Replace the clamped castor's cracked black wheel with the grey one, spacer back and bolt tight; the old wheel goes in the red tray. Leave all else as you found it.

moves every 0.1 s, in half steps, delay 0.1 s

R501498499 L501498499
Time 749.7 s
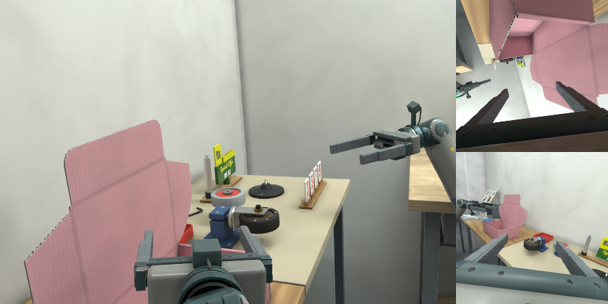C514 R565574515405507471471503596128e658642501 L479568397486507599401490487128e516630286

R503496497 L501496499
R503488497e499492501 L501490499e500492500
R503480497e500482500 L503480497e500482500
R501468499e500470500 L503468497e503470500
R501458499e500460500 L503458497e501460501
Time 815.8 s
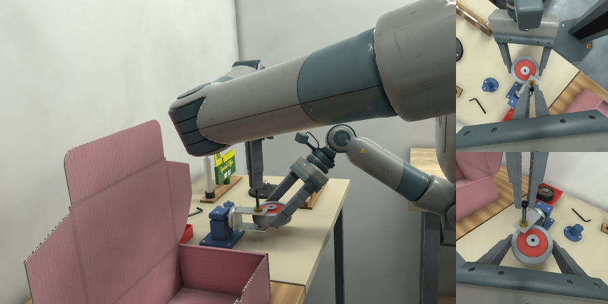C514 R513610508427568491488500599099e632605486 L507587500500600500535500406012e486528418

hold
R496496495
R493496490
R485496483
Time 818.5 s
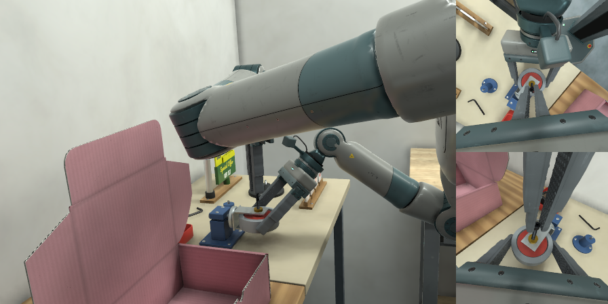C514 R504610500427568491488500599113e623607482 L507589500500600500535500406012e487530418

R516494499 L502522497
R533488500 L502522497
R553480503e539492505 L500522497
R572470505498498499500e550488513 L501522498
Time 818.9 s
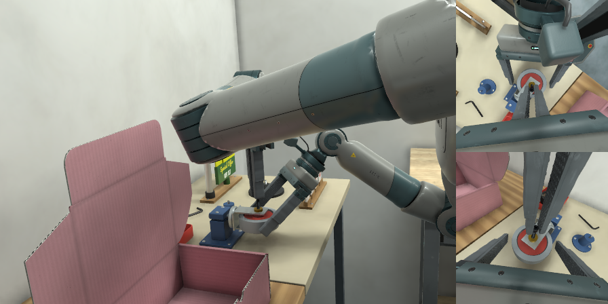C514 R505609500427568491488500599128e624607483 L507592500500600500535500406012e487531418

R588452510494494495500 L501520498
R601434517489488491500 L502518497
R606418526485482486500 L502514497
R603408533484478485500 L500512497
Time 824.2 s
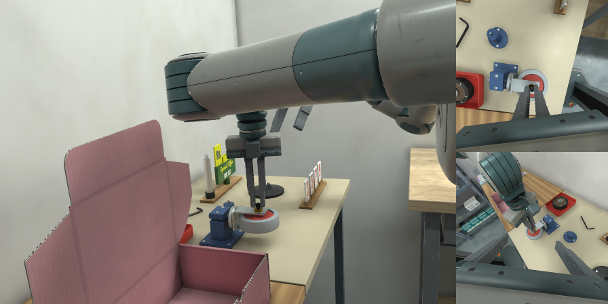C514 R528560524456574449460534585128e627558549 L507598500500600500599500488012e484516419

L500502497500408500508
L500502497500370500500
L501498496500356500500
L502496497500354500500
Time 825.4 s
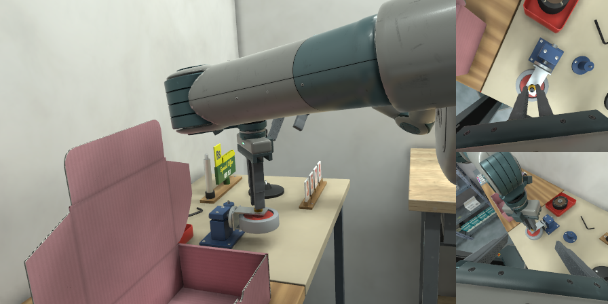C514 R528560524456574449460534585128e627558549 L507599500500600500465500594020e484521418

L502498497500352500500
R502498497 L502498497500352500500
L502498497500352500500
L500496497500352500500e507524500
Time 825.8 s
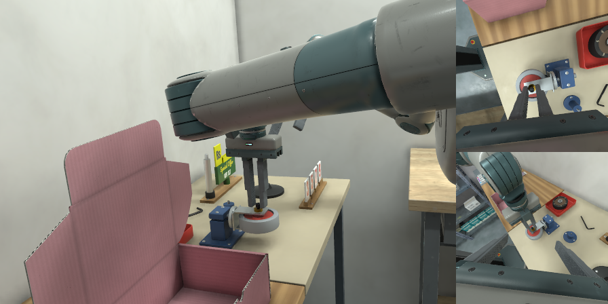C514 R528560524456574449460534585128e627558549 L507599500500600500407500537020e485523418

L501496496500350500500
L500498497500350500500
L502498497499350502500
L501498498499352502500
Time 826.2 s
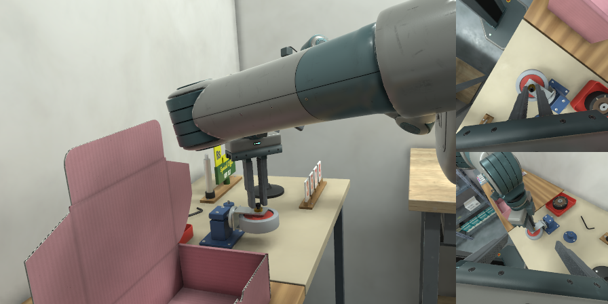C514 R528560524456574449460534585128e627558549 L507599500501600500410501456020e485527417

L502498497499352502500
L501498496500352500500
L501496496502352501500
L501498496500352500500
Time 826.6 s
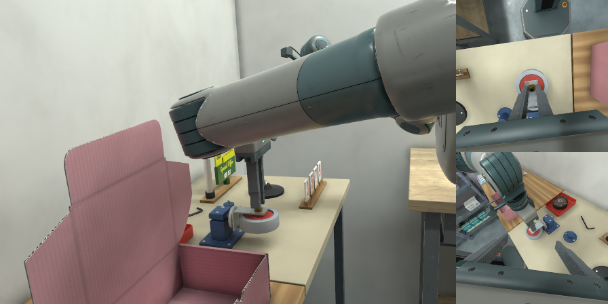C514 R528560524456574449460534585128e627558549 L507598500500600500472500404020e486530417

L501498498500358500500
L501498498500396500500
hold
hold
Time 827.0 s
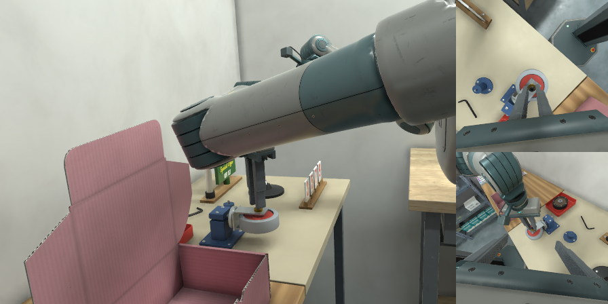C514 R528560524456574449460534585128e627558549 L507598500500600500547500412020e487534417

hold
hold
hold
L502498497500546500480
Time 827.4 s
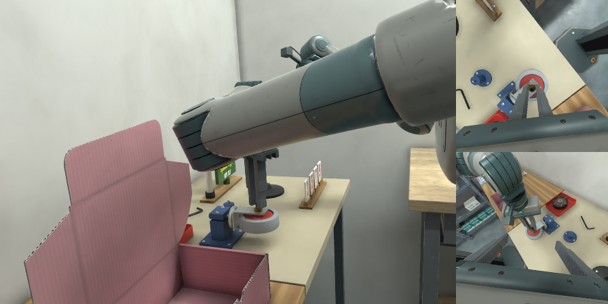C514 R528560524456574449460534585128e627558549 L507598500500600500555500417020e487534417

L502498497500592500500
L501498496500630500500e496480505
L500498497500642500500
L500498497500646500500
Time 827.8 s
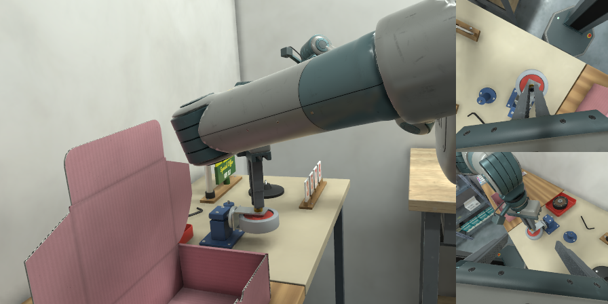C514 R528560524456574449460534585128e627558549 L507599500500600500510500401012e487532417

L500498497500648500500
L500498497502650501500
L501498496502650501500
L501498496502648501500
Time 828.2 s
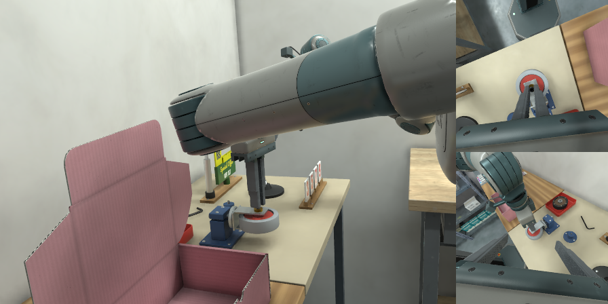C514 R528560524456574449460534585128e627558549 L507599500500600500433500426012e486528417

L501498496500648500500
L501498496500648500500
L501498496500650500500
L501498496500650500500
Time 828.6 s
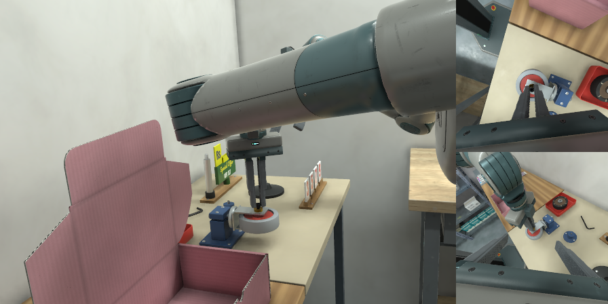C514 R528560524456574449460534585128e627558549 L507599500500600500400500499012e485524418

L500498497500648500500
L500498497500648500500
L500498497500648500500
L500498497500648500500
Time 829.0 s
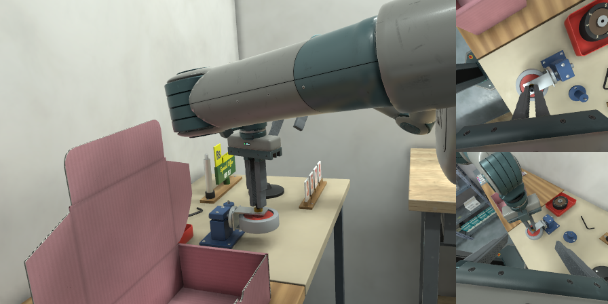C514 R528560524456574449460534585128e627558549 L507599500500600500432500574012e484522418

L500498497500648500500
L500498497500648500500
L500498497502650501500
L500498497502650501500
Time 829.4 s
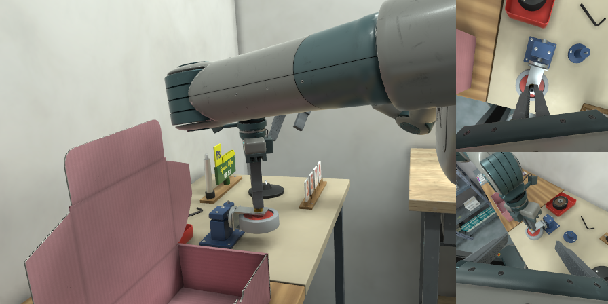C514 R528560524456574449460534585128e627558549 L507599500501600500509500600012e484519418

L500498497502650501500
L500498497502648501500e504498505
L500498497502648501500
L500498497502648501500
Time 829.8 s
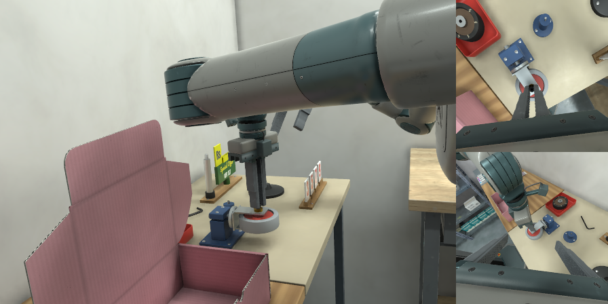C514 R528560524456574449460534585128e627558549 L507599500501600500580500560012e484518418

L500498497502642501500
L500498497502602501500
L500498497499558502500
hold
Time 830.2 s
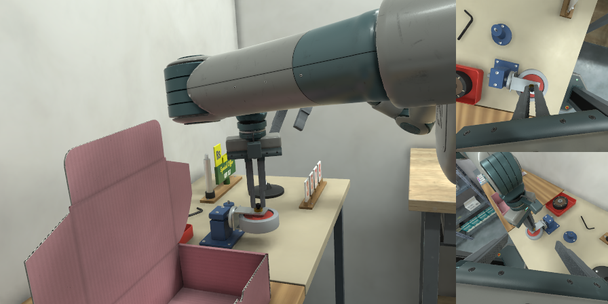C514 R528560524456574449460534585128e627558549 L507599500501600500600499494012e484517419

hold
L500498497502502501500
hold
hold
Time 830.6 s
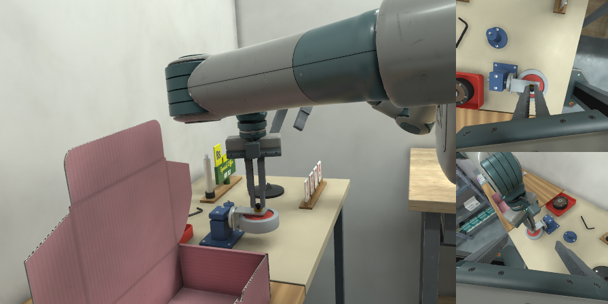C514 R528560524456574449460534585128e627558549 L507599500500600500599500488012e484516419

hold
L500498497500454500510
L500498497500406500508
L502498497500370500500
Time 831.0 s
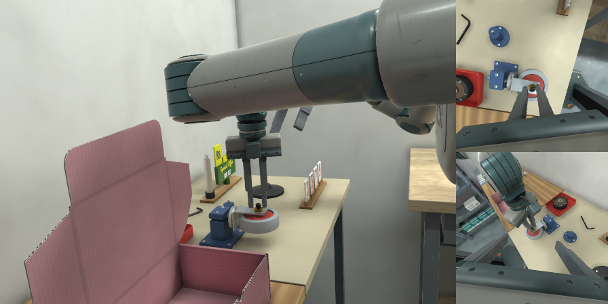C514 R528560524456574449460534585128e627558549 L507599500500600500600500492021e484517419

L502498497500356500500
L502498497500354500500
L502498497500352500500
L502498497500352500500e504518501
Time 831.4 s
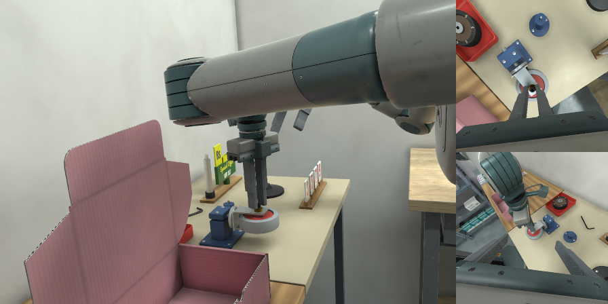C514 R528560524456574449460534585128e627558549 L507599500500600500571500570020e484518419

L501496498500350500500
L501498498500350500500
L501498496500350500500
L502498497500352500500
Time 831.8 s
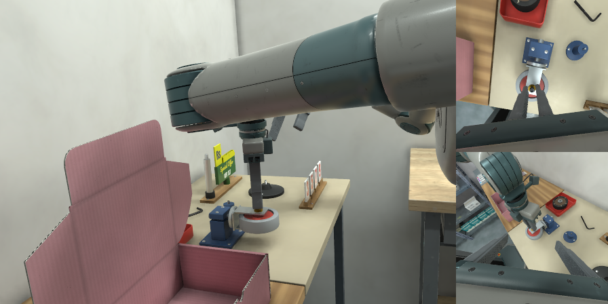C514 R528560524456574449460534585128e627558549 L507599500500600500495500600020e484520418

L502496497500352500500
L501498498500352500500
L501498496500352500500
L501498496500352500500
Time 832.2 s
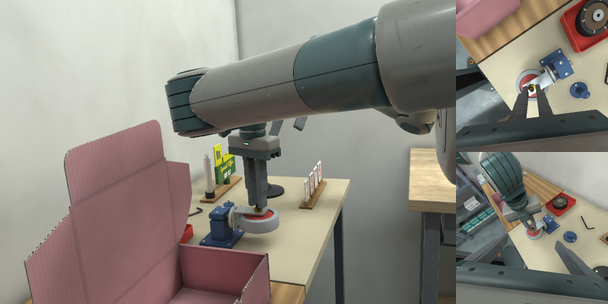C514 R528560524456574449460534585128e627558549 L507599500500600500423500564020e485522418

L501498496500350500500e506524499
L501498498500350500500
L501498498499350502500
L501498498499352502500
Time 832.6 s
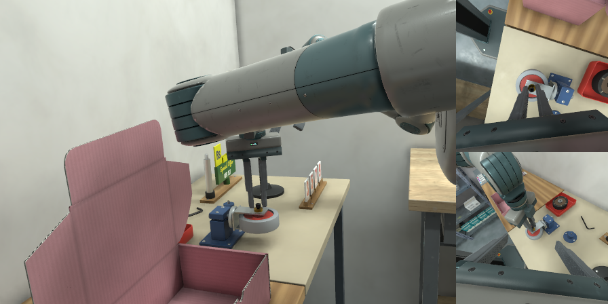C514 R528560524456574449460534585128e627558549 L507599500501600500401501486020e485525417

L502498497499352502500
L501498496502352501500
L501498496502352501500
L501498496500352500500
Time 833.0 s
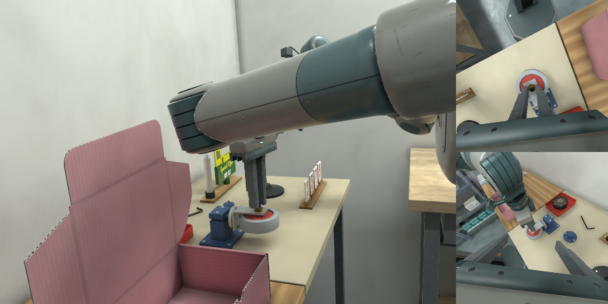C514 R528560524456574449460534585128e627558549 L507599500500600500444500417020e486528417

L502498497500350500500e513530503
L501498498500350500500
L502500497500358500500
L500498497499398502500
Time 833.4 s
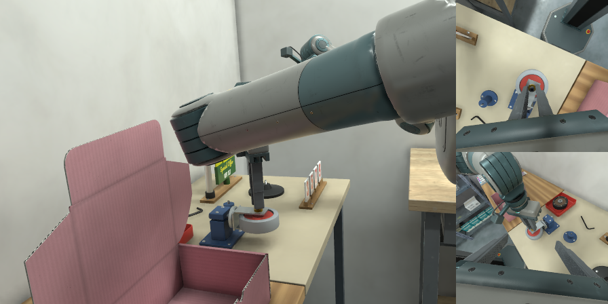C514 R528560524456574449460534585128e627558549 L507599500500600500524500403020e487532417

hold
L502498497500478500500
L502498497
hold
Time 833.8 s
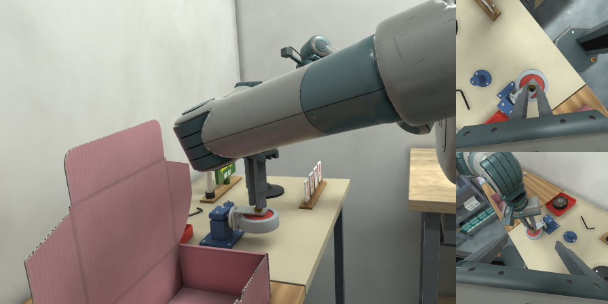C514 R528560524456574449460534585128e627558549 L507599500500600500555500417020e488534417

hold
L500498497500546500480
L500498497500592500500
L500498497500630500500
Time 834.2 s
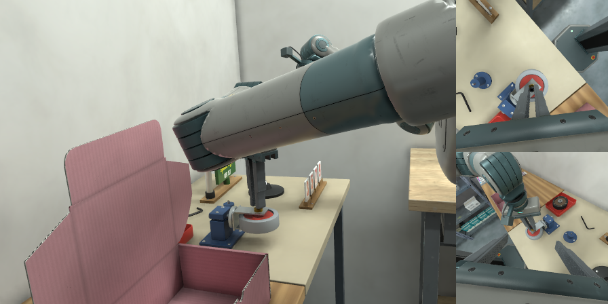C514 R528560524456574449460534585128e627558549 L507599500500600500546500411012e487534417

L500498497500644500500
L500498497502648501500
L500498497502648501500
L500498497502648501500
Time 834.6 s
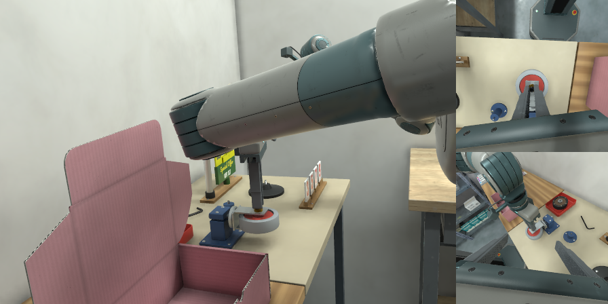C514 R528560524456574449460534585128e627558549 L507599500500600500469500405012e486530417

L501498496502648501500
L501498496500648500500
L501498496500650500500
L501498496500650500500
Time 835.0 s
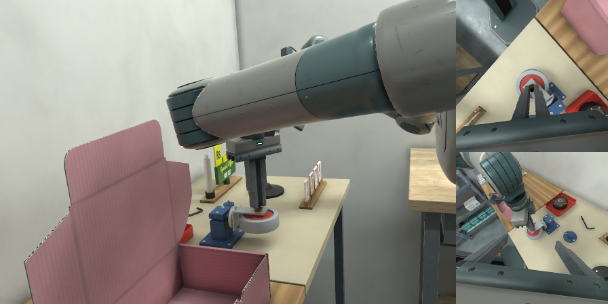C514 R528560524456574449460534585128e627558549 L507599500500600500409500459012e485526417

L501498496500650500500
L501498496500648500500
L500498497500648500500
L500498497500648500500e502492501
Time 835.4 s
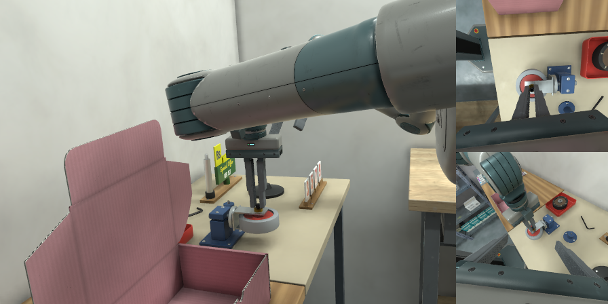C514 R528560524456574449460534585128e627558549 L507599500500600500408500540012e485523418

L500498497500648500500
L500498497500648500500
L500498497500648500500
L500498497502650501500
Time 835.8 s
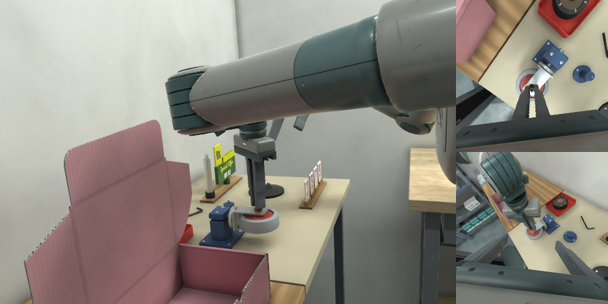C514 R528560524456574449460534585128e627558549 L507599500500600500468500595012e485521418

L500498497502650501500
L500498497502648501500
L500498497500648500500
L500498497500648500500
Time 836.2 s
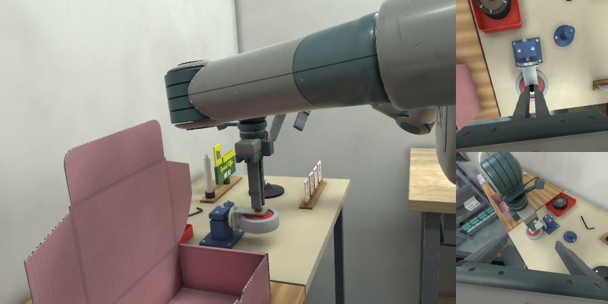C514 R528560524456574449460534585128e627558549 L507599500500600500549500587012e484519418

L500498497502650501500
L500498497502650501500
L500498497502642501500
L500498497502602501500
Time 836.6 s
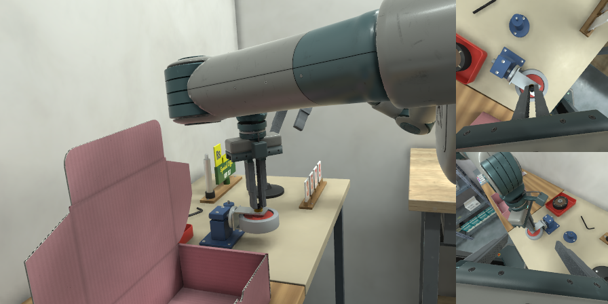C514 R528560524456574449460534585128e627558549 L507599500501600500597499523012e484517419

hold
L500496497500522500500
hold
hold
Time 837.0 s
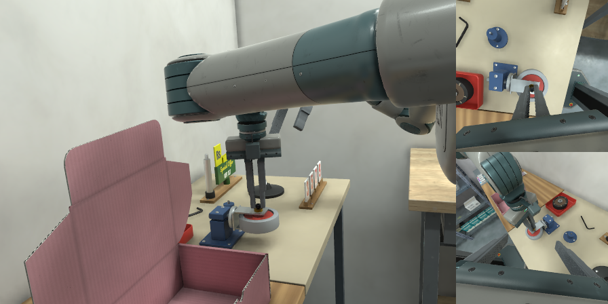C514 R528560524456574449460534585128e627558549 L507599500501600500599499488012e484516419

hold
hold
L500496497500456503510
L500496497500412503507
L501498498500376500500
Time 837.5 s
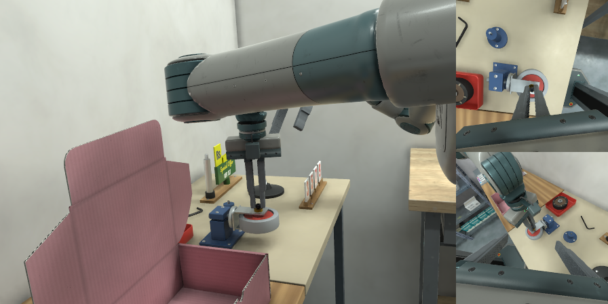C514 R528560524456574449460534585128e627558549 L507599500500600500600499492017e484516419

L504498498500364500500
L502498497500360500500e504518501
L502498497500358500500
L502498497500358500500
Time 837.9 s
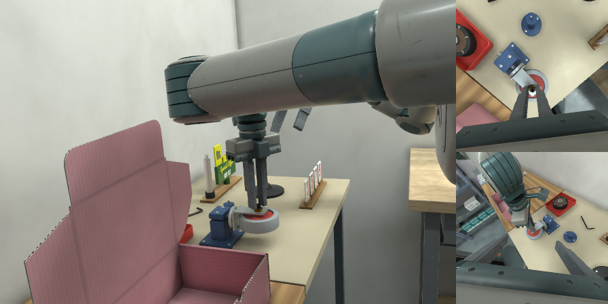C514 R528560524456574449460534585128e627558549 L507599500500600500581500559019e484517419

L502498497500358500500
L501498496500358500500
L501498496500358500500
L501498496500358500500
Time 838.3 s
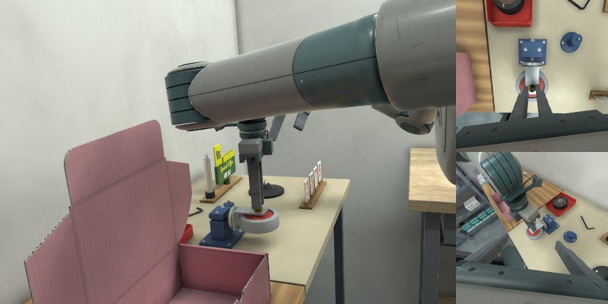C514 R528560524456574449460534585128e627558549 L507599500500600500514500599019e484519418

L501498498500360500500
L501498498502360501500
L501498498502358501500
L502498497500358500500
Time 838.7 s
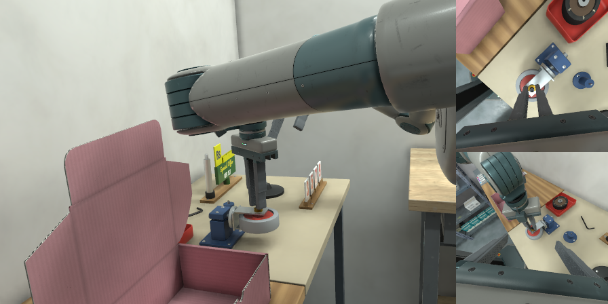C514 R528560524456574449460534585128e627558549 L507599500500600500439500580019e485521418

L501498496500358500500e506522499
L501498496500358500500
L500498497500358500500
L501498496500360500500
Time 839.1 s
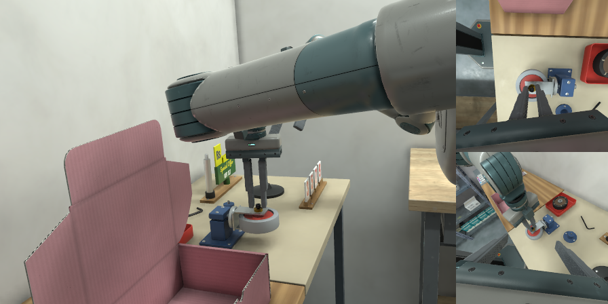C514 R528560524456574449460534585128e627558549 L507599500500600500401500512019e485524418

L502498497500360500500
L502498497500358500500
L501498498499358502500
L500498497499358502500
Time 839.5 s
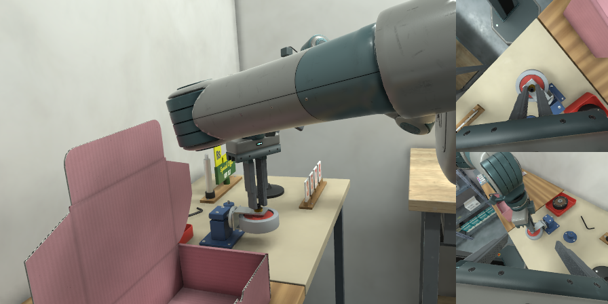C514 R528560524456574449460534585128e627558549 L507599500501600500421501438019e485527417

L501498498499358502500
L502498497500358500500e512530501
L502498497502360501500
L501498496500360500500
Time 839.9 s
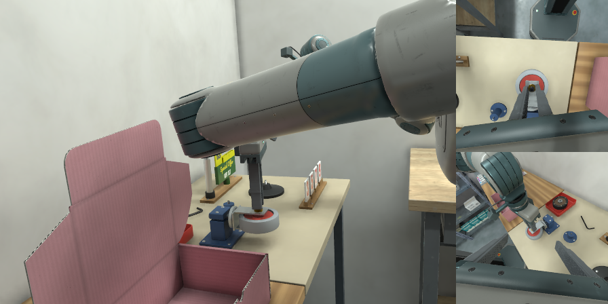C514 R528560524456574449460534585128e627558549 L507599500500600500490500401019e486530417

L501498496500366500500
L500498497500402500500
hold
hold
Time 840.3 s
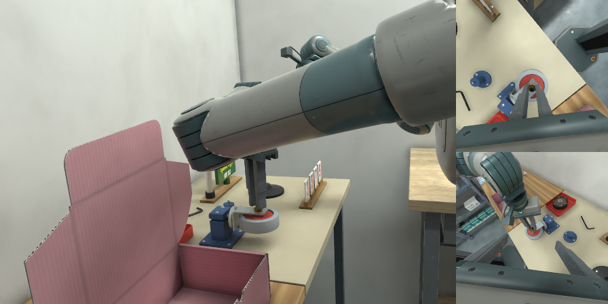C514 R528560524456574449460534585128e627558549 L507599500501600500559500419019e487535417

L502498497500494500500
hold
hold
hold
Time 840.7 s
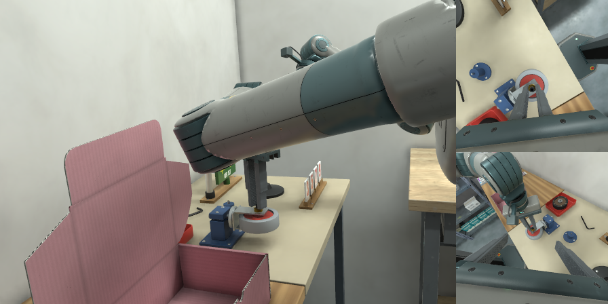C514 R528560524456574449460534585128e627558549 L507599500500600500566500425019e488535417

L501498498500544500481
L501498498500588500500
L500496497502624501500
L500496497502636501500
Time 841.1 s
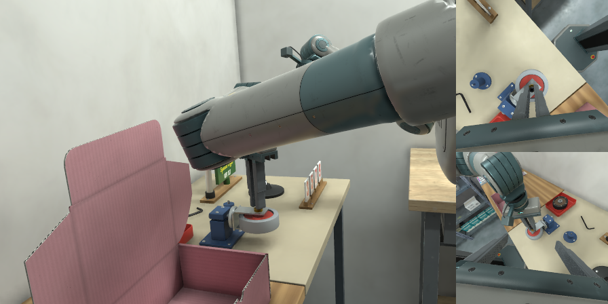C514 R528560524456574449460534585128e627558549 L507599500500600500543500410012e488534417

L500496497502640501500
L500496497500640500500
L500496497500642500500
L501496496502642501500
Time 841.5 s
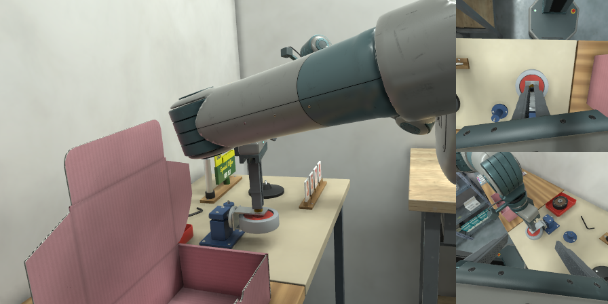C514 R528560524456574449460534585128e627558549 L507599500500600500467500406012e486530417

L501496496502642501500
L501496496502642501500
L501496496500640500500
L501496496500640500500
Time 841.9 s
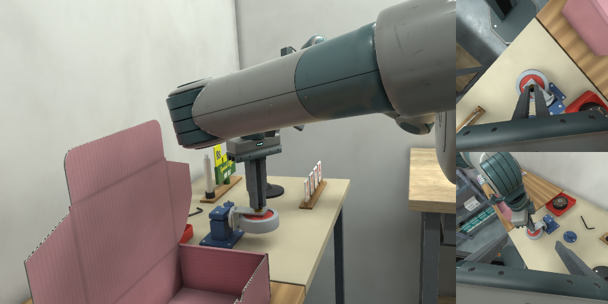C514 R528560524456574449460534585128e627558549 L507599500500600500409500458012e485526417

L501496496500640500500
L501496496500642500500
L500496497500642500500
L500496497500642500500
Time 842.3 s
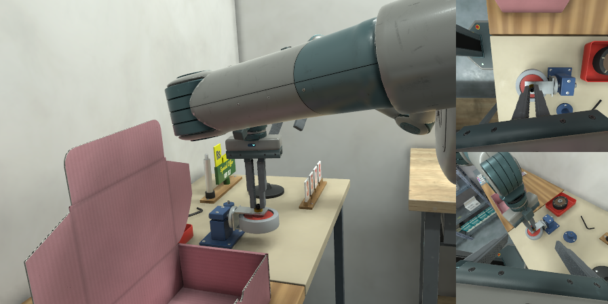C514 R528560524456574449460534585128e627558549 L507599500500600500406500534012e485523418

L500496497500642500500
L500496497500642500500
L500496497500642500500
L500496497500640500500
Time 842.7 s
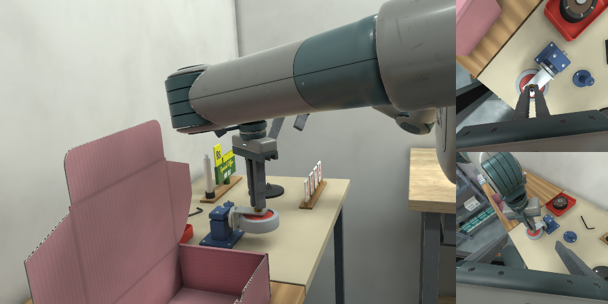C514 R528560524456574449460534585128e627558549 L507599500500600500459500591012e484520418

L500496497502640501500
L500496497502642501500
L500496497502642501500
L500496497502642501500
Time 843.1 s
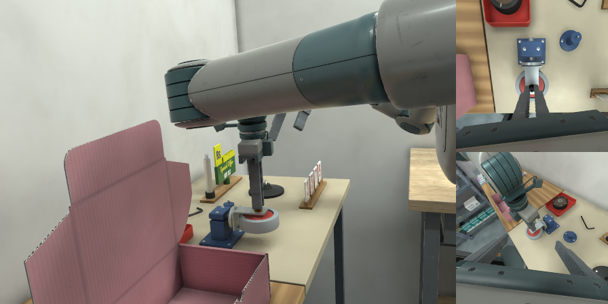C514 R528560524456574449460534585128e627558549 L507599500501600500536500593012e484518418

L500496497502642501500
L500496497502642501500
L500496497502640501500
L500496497502634501500
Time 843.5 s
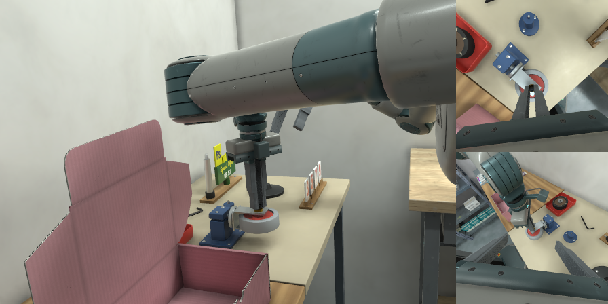C514 R528560524456574449460534585128e627558549 L507599500501600500587499548012e484517419

L500496497499598502500
hold
hold
L500496497502506501500
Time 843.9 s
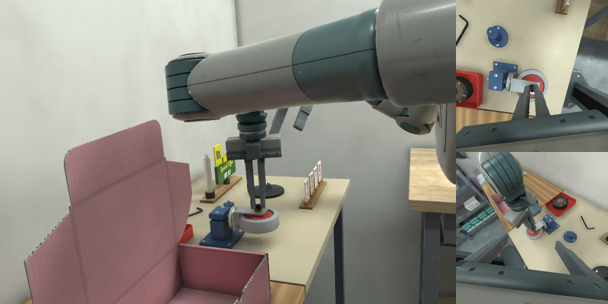C514 R528560524456574449460534585128e627558549 L507599500500600500599500489012e484516419

hold
hold
hold
L500496497500454500510e505512504
